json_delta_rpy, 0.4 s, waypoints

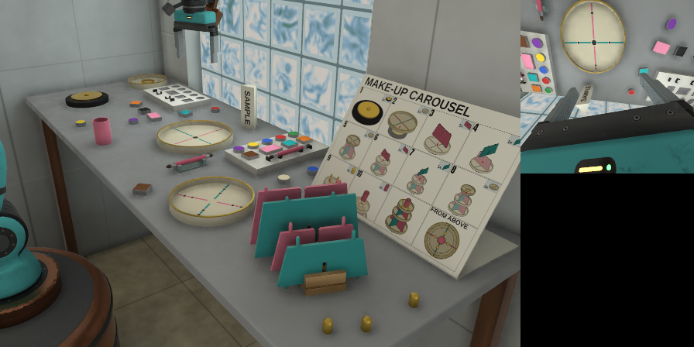R 625 -207 225, 0 0 -100, 0 100 0, 110. Base. Camera -443 -1094 516, 76 48 -43, 54 -84 0

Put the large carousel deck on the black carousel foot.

{"arm": {"position": {"x": -23.6, "y": 22.1, "z": -45.8}, "rotation": {"roll": 0.1, "pitch": 0.1, "yaw": 1.5}}}
